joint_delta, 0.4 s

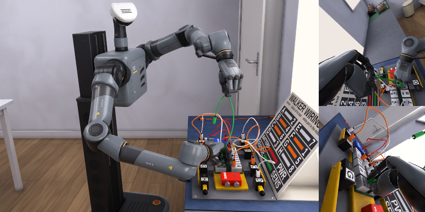R joints 4 54 -11 78 -54 58 69, 555 -308 55, 46 32 -83, 19 87 45, 0, tips 13 45 120, 25 61 127, 6 51 124, -13 47 120. L joints 115 14 -85 67 104 -50 21, 566 -268 314, 0 0 -100, -53 85 0, 0, tips 17 -38 108, 24 -49 109, 6 -45 63, -14 -43 56. Torso joints 557. Base. Camera 608 -1359 623, -26 92 -30, 97 26 -5

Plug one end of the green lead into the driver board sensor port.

R501500497498499501500500t509530483i497467485m500488494r500500500 L499499500498500500499501t502489494i499510493m500500500r500500500 B500500500
